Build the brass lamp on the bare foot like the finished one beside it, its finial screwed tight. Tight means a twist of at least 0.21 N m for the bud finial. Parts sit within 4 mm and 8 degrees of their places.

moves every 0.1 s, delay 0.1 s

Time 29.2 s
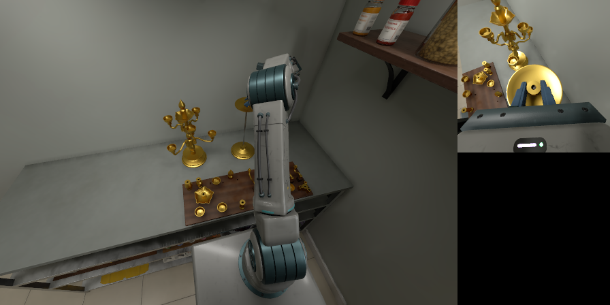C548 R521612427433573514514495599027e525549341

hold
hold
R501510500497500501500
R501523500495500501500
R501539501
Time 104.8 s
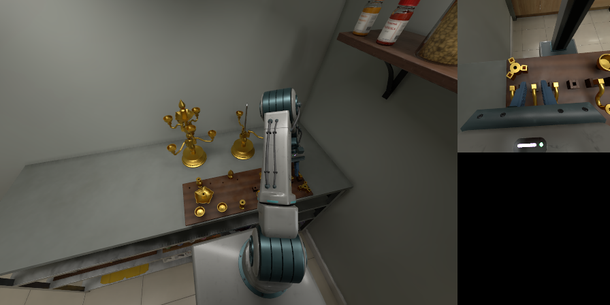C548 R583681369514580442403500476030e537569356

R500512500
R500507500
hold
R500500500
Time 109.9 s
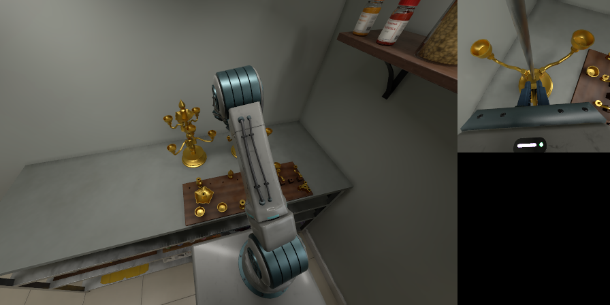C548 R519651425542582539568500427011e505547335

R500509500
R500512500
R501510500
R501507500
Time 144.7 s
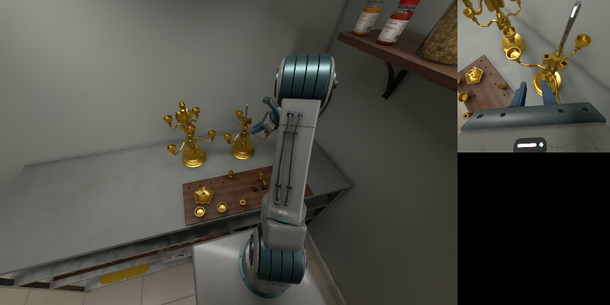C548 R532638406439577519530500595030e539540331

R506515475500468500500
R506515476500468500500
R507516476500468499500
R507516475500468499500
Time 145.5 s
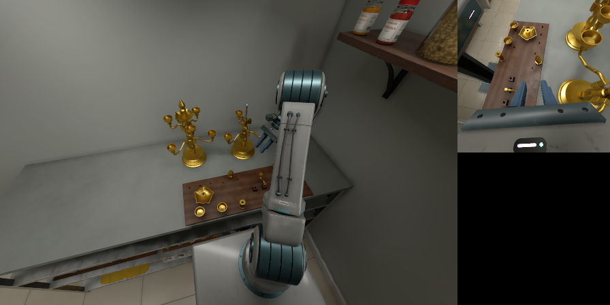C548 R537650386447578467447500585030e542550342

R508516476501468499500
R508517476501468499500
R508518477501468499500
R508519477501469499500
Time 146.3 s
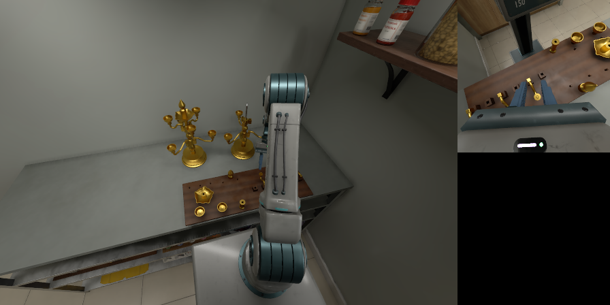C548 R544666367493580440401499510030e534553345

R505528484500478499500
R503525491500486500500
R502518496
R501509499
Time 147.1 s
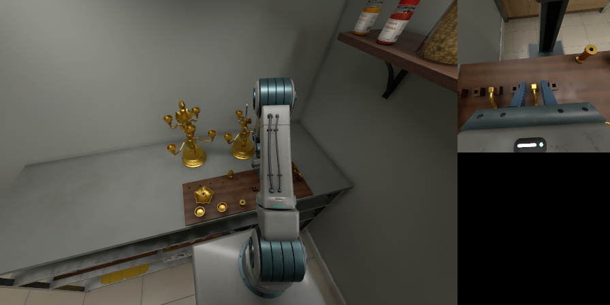C548 R547680360514580442403500476030e529558349

R500506499
R500512497
R501514498
R501512499
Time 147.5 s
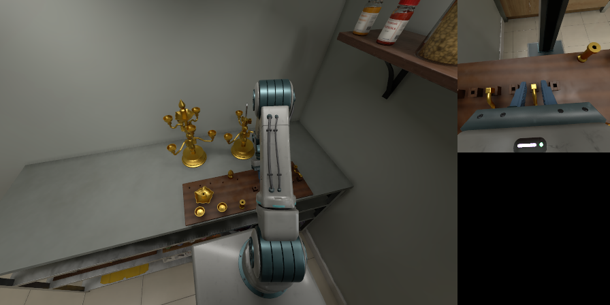C548 R547683360514580442403500476030e530560350

R500507500
hold
hold
R500500499500499500470
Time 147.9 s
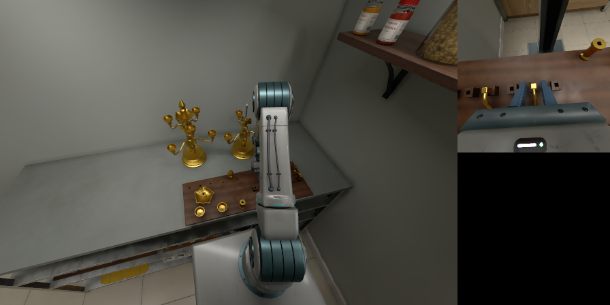C548 R547685360514580442403500476030e530562351

hold
R500500500
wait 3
R500491501
R500481501500501500500
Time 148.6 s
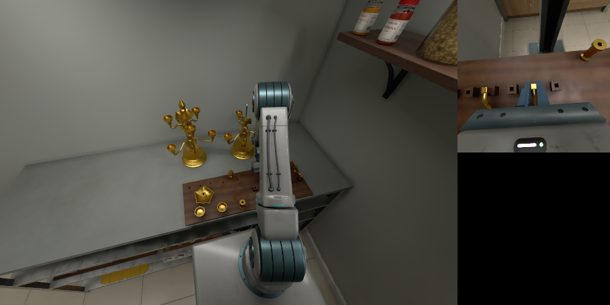C548 R547685360514580442403500476011e529561351

R500470503501502500500
R499463507501505500500
R497458517500512500500
R496456527500519500500
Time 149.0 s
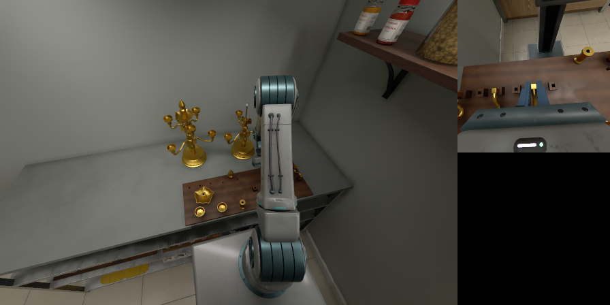C548 R547672362511580442402500481011e530553345

R495458535500525500500
R494461539500528500500
R494465541500530500500
R494468542500530500500
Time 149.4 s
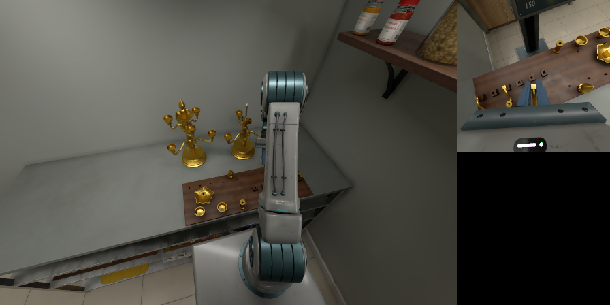C548 R545657374494581441401500511011e534552344

R494471541500531500500
R494472542501531500500
R494472542501530500500
R494472542501530500500
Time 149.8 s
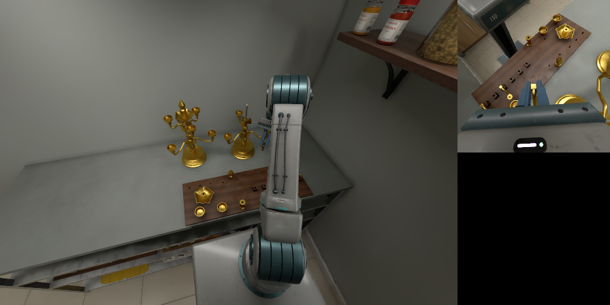C548 R542643393467581452418501557011e539556347

R494472542500530500500
R495472542500531500500
R495473542501531500500
R494473542501530500500
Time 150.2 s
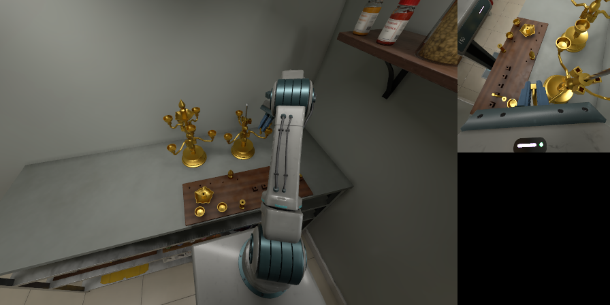C548 R540633408452581467444501583011e541558348

R492474542500530500500
R490478539500528500500
R487491526500520499500
R486504512501510499500
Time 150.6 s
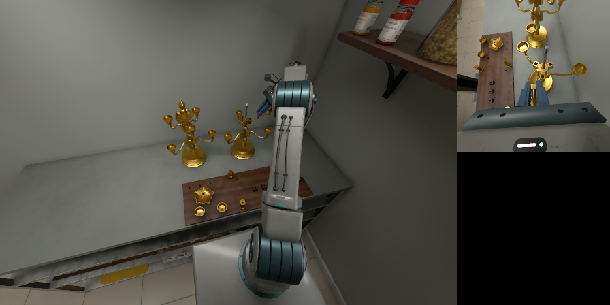C548 R536622427443582492487501599011e541560349

R489509504
R496508501
R500504500500500500500
hold
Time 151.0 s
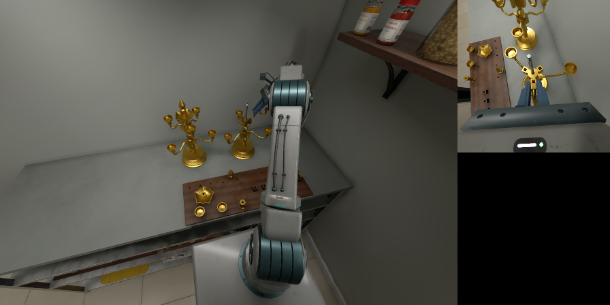C548 R533625429443582496492500600011e540559349

hold
R494501498
R488503497
R487505497
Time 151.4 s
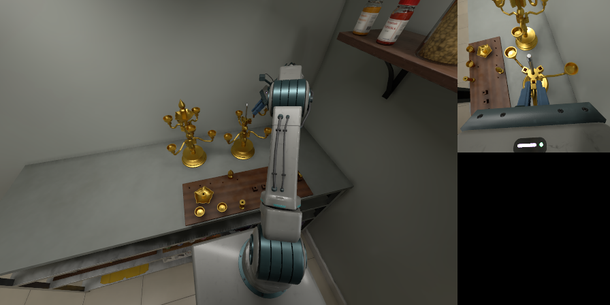C548 R531626428443582495492500600011e539559349

R492506498
R498507499
R500506500
hold
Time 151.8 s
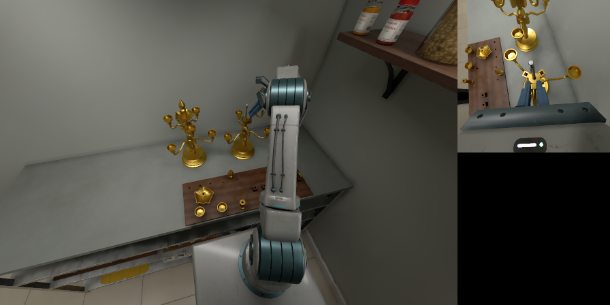C548 R528628428443582496492500600011e538558349

hold
R501499501
R503494501
R509492502
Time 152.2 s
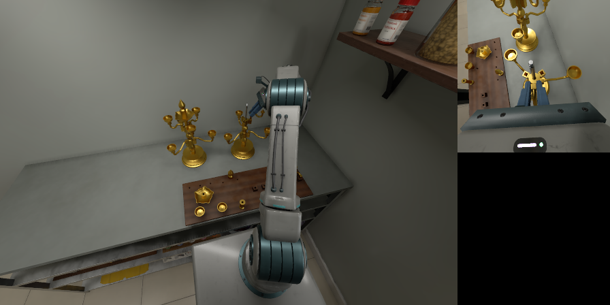C548 R529627428443582495492500600011e538558348

R514493502
R512497502
hold
hold
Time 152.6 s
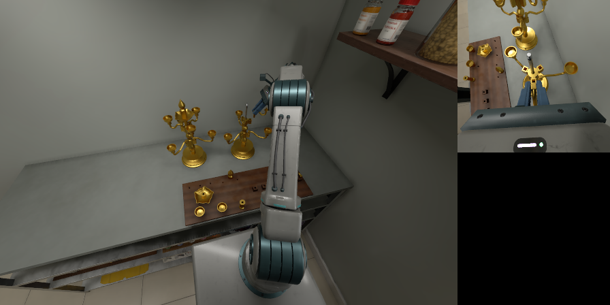C548 R533625429443582495492500600011e540559349

hold
hold
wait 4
R493501499
R487502498
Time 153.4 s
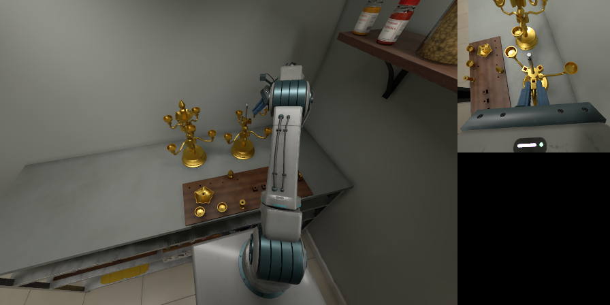C548 R532625428443582496492500600011e540559349

R486504497
R491506498
R497507499
R500506500
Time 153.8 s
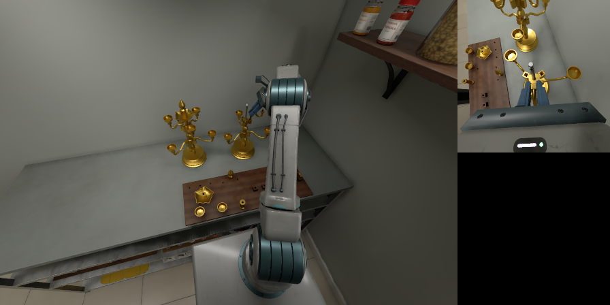C548 R528628428443582495492500600011e538558348

R500504500
hold
hold
hold
R500504500
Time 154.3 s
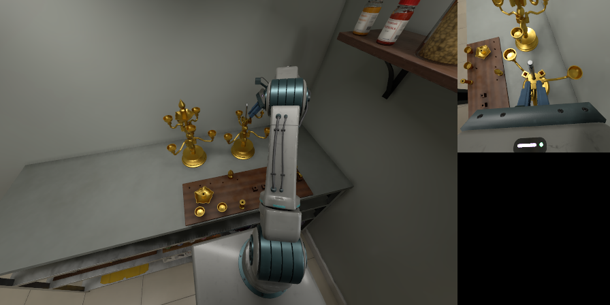C548 R528629428443582495492500600011e538558348

R500509500
R500512500
R501510500
R501506500
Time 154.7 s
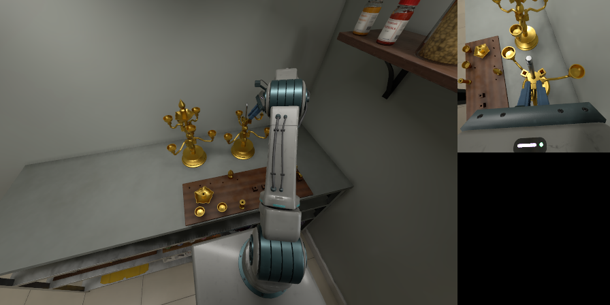C548 R528632428443582495492500600011e538559349

hold
hold
R500502500500500500514
hold
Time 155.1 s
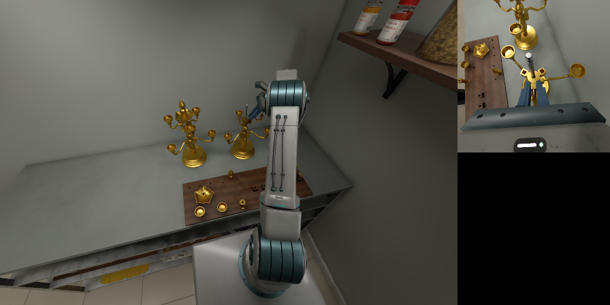C548 R528633428443582496492500600016e538559350

hold
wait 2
R500499500
hold
hold
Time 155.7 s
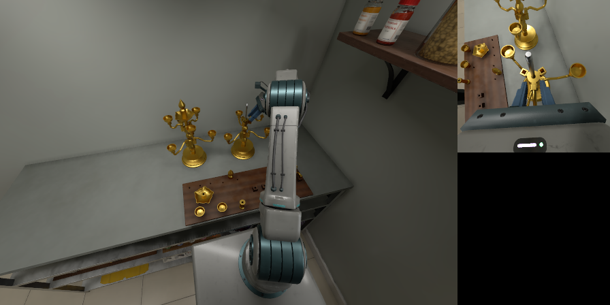C548 R528633428443582496492500600025e538560349

hold
R506492500
R512484498
R520480485500499499500e503486490
R524484470500498499500e502477482
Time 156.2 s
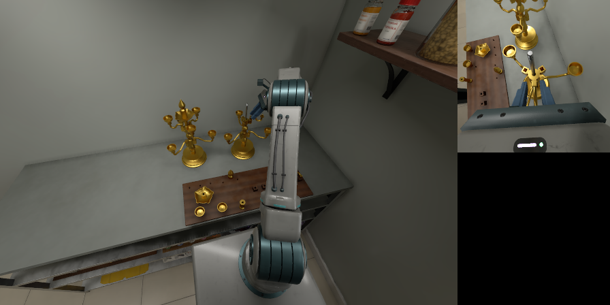C548 R531629427443582496492500600025e539559349

R522495457500496499500
R519509451500493498537
R520523454500487497500
R523532460501481495500
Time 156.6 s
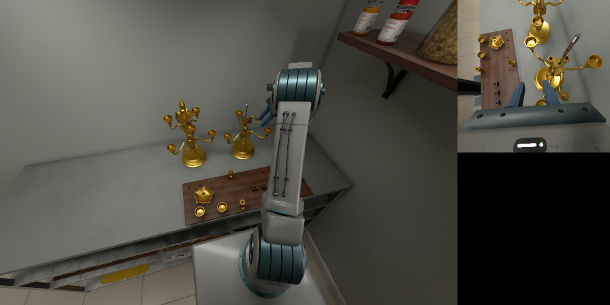C548 R541630408446584490481499598062e540547339

R527540469501475494500
R529544476502472493500
R529546482503471493500
R529546485504470493500
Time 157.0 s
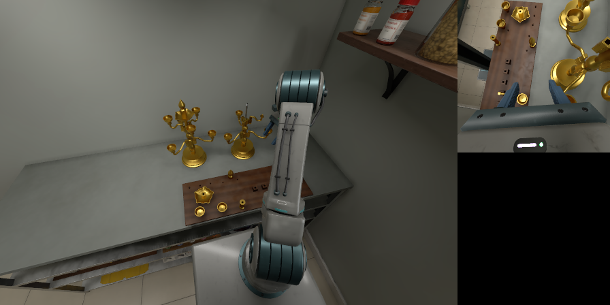C548 R553648397460588475447500585062e543552343

R529547487505471494500
R527549489505472494500
R524550490505475495500
R519549492505479496500
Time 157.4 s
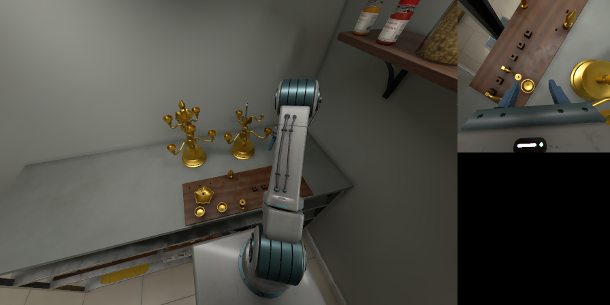C548 R564668392478593469418500557062e545559348

R513540495503487498500
R507529498502494499500
R503517500501498499500
R500509499
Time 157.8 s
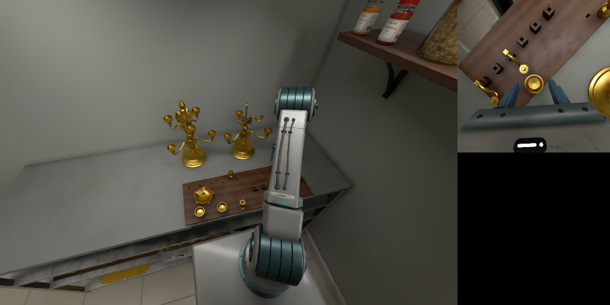C548 R568681391484594469411500546062e546566352

hold
hold
hold
R499506499
R498512498
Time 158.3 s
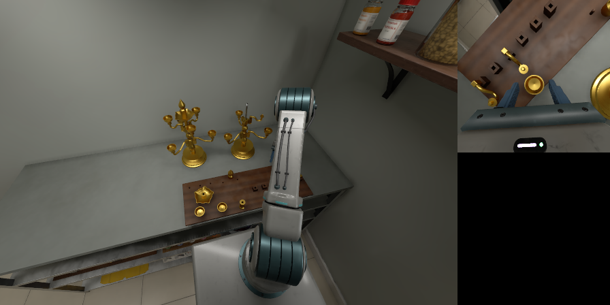C548 R567682391484594470411500546062e546566352

R498515498
R499512499
R500507500
hold
